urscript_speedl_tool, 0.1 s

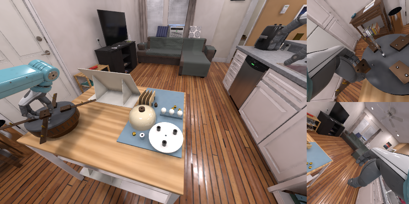R 389 78 335, 2 94 34, 4 -34 94, 59, tips 15 9 124, 21 84 125, 4 84 125. L -532 356 353, 0 100 0, 84 0 54, 34, tips 14 -22 124, 20 -71 125, 4 -71 126. Base. Head 0 39. Camera 542, 0 63 78, 100 0 0

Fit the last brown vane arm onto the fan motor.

speedl(in_tool([0.000, 0.000, 0.000, 0.00, 0.00, 0.00]), a=5) # right
rq_move(98) # right
set_thumb([0.000, 0.000, 0.000]) # right
set_index([0.000, 0.000, 0.000]) # right
set_middle([0.000, 0.000, 0.000]) # right
speedl(in_tool([0.024, -0.028, 0.089, 0.00, 0.00, 0.00]), a=5) # left
rq_move(203) # left
set_thumb([0.000, 0.000, 0.000]) # left
set_index([0.000, 0.000, 0.000]) # left
set_middle([0.000, 0.000, 0.000]) # left
set_base([0.000, 0.000, 0.00])
set_head([0.00, 0.00])
